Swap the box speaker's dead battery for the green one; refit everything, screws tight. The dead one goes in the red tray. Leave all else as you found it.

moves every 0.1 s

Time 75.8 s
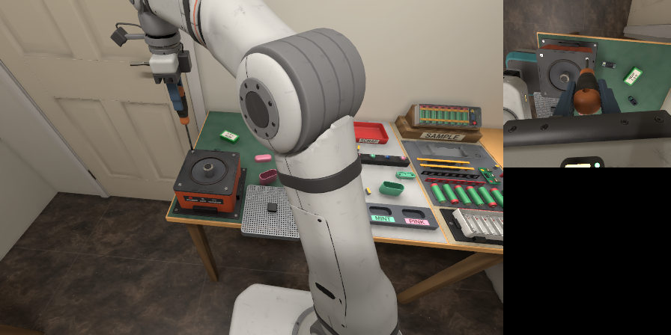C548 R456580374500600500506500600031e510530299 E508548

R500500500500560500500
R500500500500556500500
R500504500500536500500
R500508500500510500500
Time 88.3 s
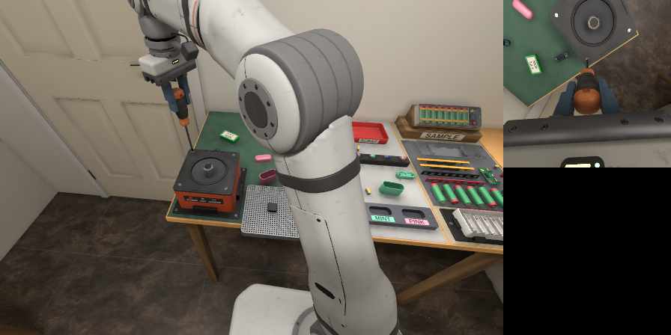C548 R456581375500600500450500414031e509530300 E508548

R499502500501439501500
R499502500500439501500
R499502500500439500500
R499502500500439500500
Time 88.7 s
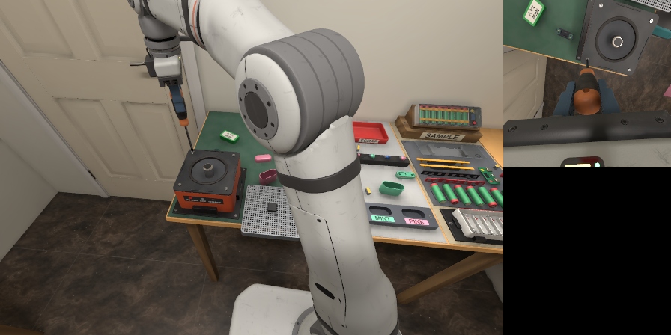C548 R456581374501600500532500405031e509530299 E508548

R499502500500443501500
R500502500500463501500
hold
R499502500500497500500
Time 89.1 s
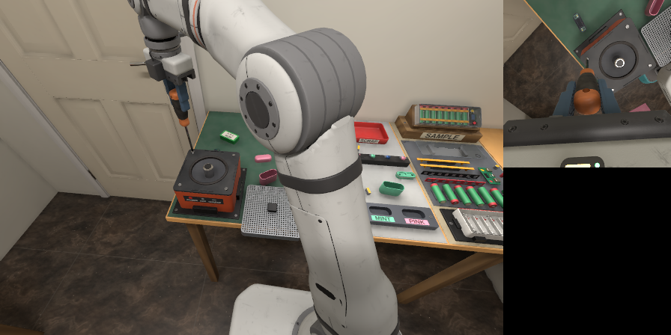C548 R456581374500600500576500435031e510530299 E508548

hold
hold
R500498500
R500494500500503501500
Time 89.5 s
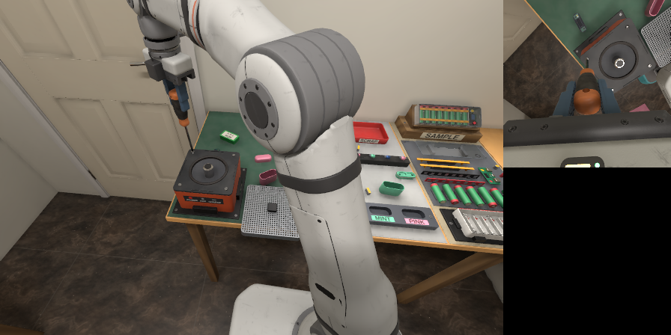C548 R456581374501600500576500435031e509530299 E508548

R500494500500523501500
R500496500500545500500
R499499501500557500500
R499500501500560500500
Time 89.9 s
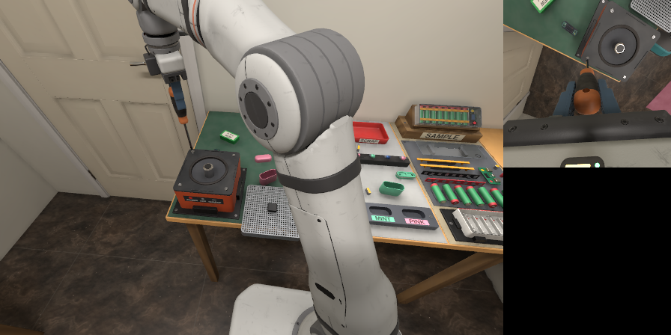C548 R456580374500600500543500410031e509530299 E508548

R501500500500560500500
R501500500499560500500
R500500500500560500500
R500499500500560500500
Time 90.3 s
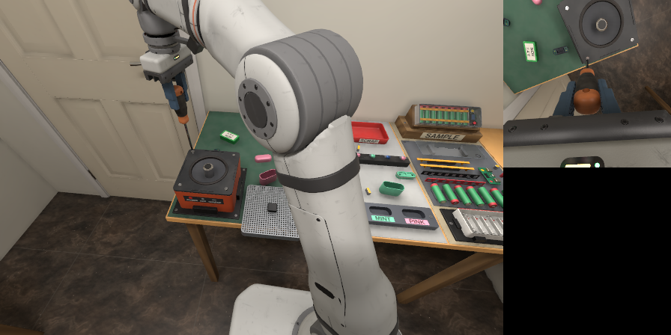C548 R456580375500600500459500409031e509530300 E508548

R500499499500559500500
R501499500500559501500
R500500500500560501500
R500500500500560500500
